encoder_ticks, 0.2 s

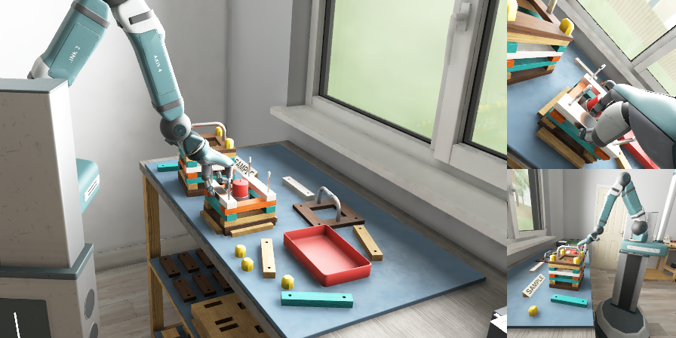R joints 63 25 139 -24 -2, 269 -382 106, 1 -5 -100, 47 -88 5, 12, tips 15 27 124, 15 64 125, 7 43 65. Torso joints 663. Base. Camera -1038 -483 714, 92 1 -38, 2 -100 3
2766,2332,3628,1779,2028,12,15,27,124,15,64,125,7,43,65,663,0,0,2048

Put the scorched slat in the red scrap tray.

2766,2314,3631,1793,2028,0,17,43,120,17,51,121,7,43,64,663,0,0,2048
